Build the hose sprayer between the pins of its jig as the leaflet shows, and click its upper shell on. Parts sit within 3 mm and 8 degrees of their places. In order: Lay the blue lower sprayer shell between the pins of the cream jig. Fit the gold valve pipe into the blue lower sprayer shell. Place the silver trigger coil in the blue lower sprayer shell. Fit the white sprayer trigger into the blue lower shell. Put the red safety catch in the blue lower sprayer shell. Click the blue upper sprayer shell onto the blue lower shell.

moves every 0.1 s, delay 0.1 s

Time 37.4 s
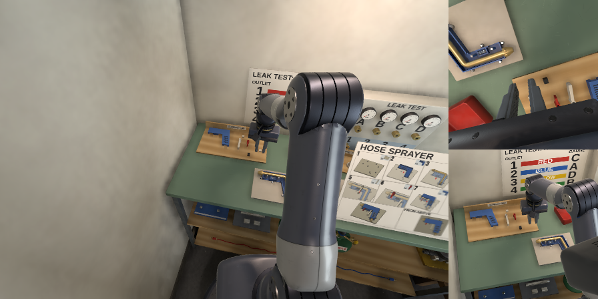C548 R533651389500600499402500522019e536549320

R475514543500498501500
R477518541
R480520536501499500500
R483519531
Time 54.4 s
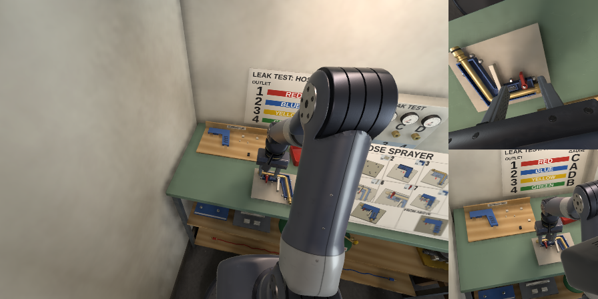C548 R542658362500600500402500520050e540537305

R477483536500497500500
R473489542500496500500
R471493544500496500500
R472496543500496500500
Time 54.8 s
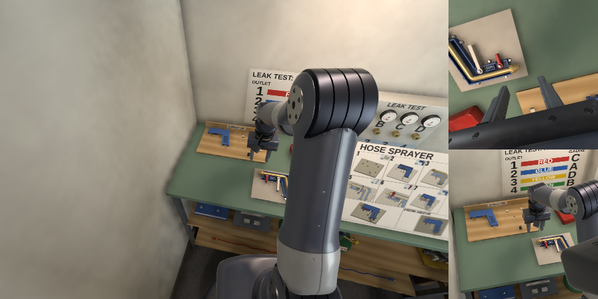C548 R531652379500600500401500516050e535543313

R472498544500495501500
R471501544501495501500
R471505544501496500500
R472509543500496500500
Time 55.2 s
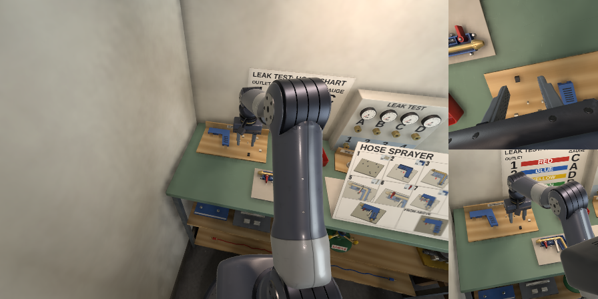C548 R518652398500600499400500509050e529556326

R473515542500496501500
R474519540501497501500
R476521537501498500500
R480519531501499500500
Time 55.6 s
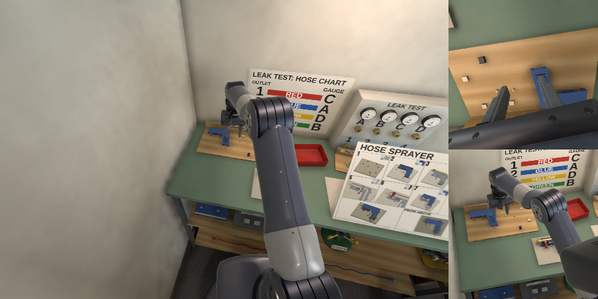C548 R506659416500600499400500504050e522577340

R486515522
R492509513
R497503506
hold
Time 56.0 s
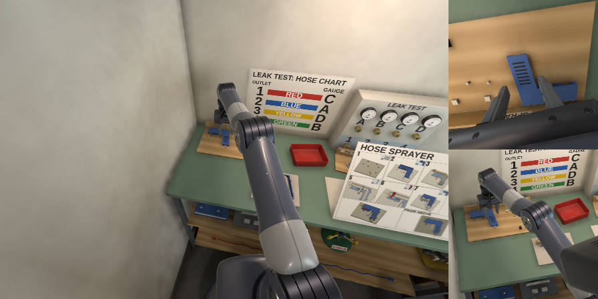C548 R500665425500600499400500503050e520591344

hold
hold
R501506500
R501513500501499500500
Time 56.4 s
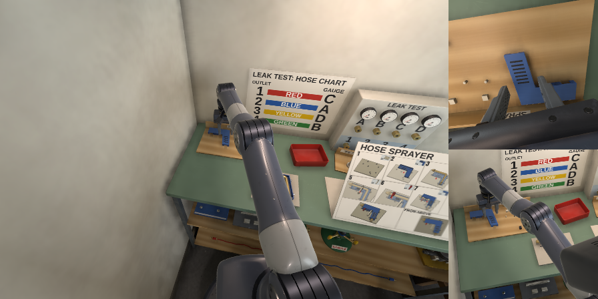C548 R500666425500600499400500503050e520592345

R501516499
R501514499
R501510499
hold
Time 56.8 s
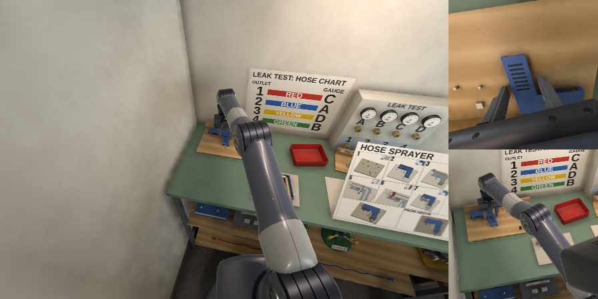C548 R500672425500600500400500502050e520594345

hold
R500499499
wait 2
R501499499500500500460
R501499499500500500460
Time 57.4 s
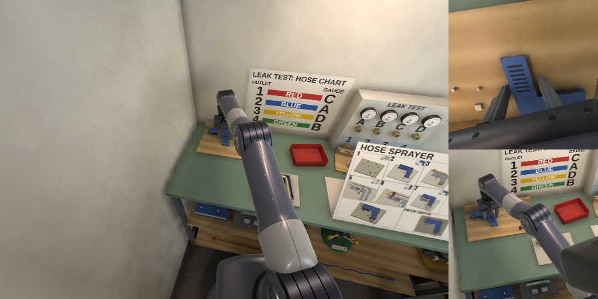C548 R500673425500600500400500502050e520594345

R501499499500500500460
R501499499500500500462
R501498499
R501494499
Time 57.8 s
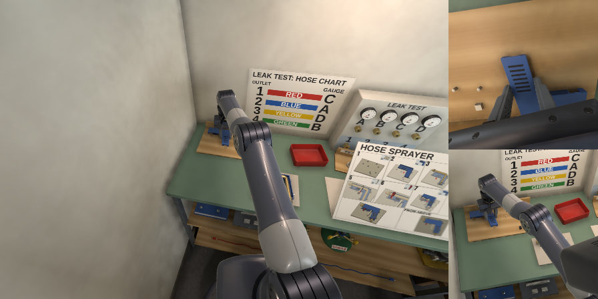C548 R500673425500600500400500502037e520594345

R501488499
R501482499
R501479499
R500481499
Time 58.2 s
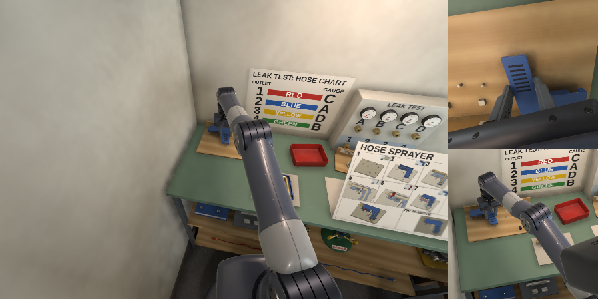C548 R500667425500600500400500502037e520591344

R500487499
R501494499
hold
R501499499
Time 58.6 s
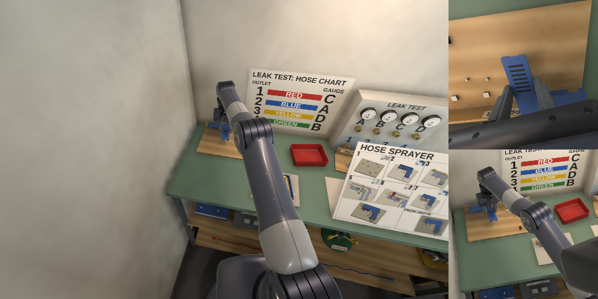C548 R500663425500600500400500502037e520590344

hold
R501498498
R505495494
R511490488
R519483479
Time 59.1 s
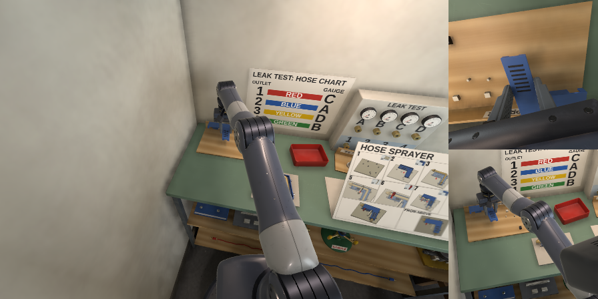C548 R501662424500600500400500502037e520588343

R526479470
R531477463
R533480461
R535483459
